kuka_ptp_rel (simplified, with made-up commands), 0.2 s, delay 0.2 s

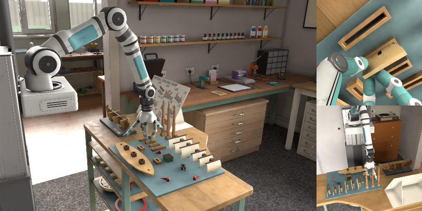R joints -11 56 102 -1 22 97, 554 97 56, 0 -1 -100, 9 -100 1, 18, tips 0 -17 147, 113 -36 129, 10 14 147, -10 14 146, -111 -36 131. Torso joints 859. Base. Camera -27 -1207 703, 42 85 -31, 90 -44 2

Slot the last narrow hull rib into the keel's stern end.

GRIP(13.3)
SET_thumb({thumb_x 0.0, thumb_y 4.4, thumb_z 0.0})
SET_middle({middle_x -2.0, middle_y -3.1, middle_z 0.0})
SET_ring({ring_x 1.9, ring_y -2.9, ring_z 0.0})
